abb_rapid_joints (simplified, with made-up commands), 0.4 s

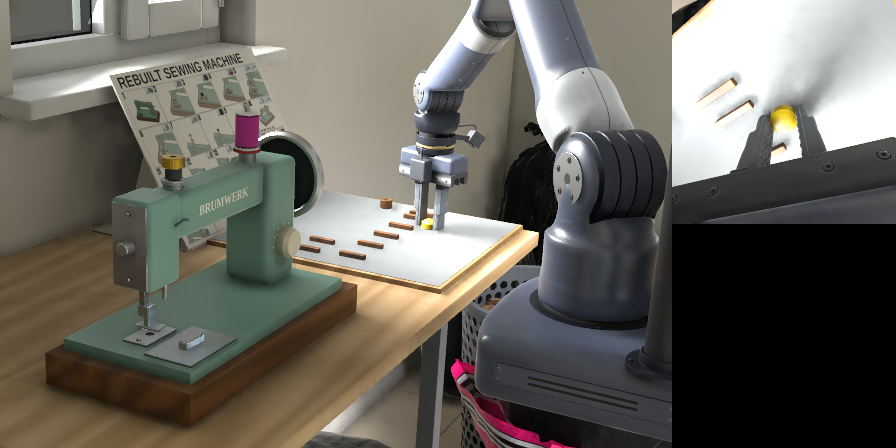R joints 43 52 78 0 51 62, 430 -349 24, 0 0 -100, -96 27 0, 27. Torso joints 513. Base. Camera -222 1313 558, 43 -85 -29, -89 -46 4
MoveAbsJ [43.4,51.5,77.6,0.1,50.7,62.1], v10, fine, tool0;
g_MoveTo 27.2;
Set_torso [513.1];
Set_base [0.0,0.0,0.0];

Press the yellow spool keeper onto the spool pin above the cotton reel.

MoveAbsJ [43.2,50.9,77.7,0.1,51.4,62.2], v10, fine, tool0;
g_MoveTo 0.0;
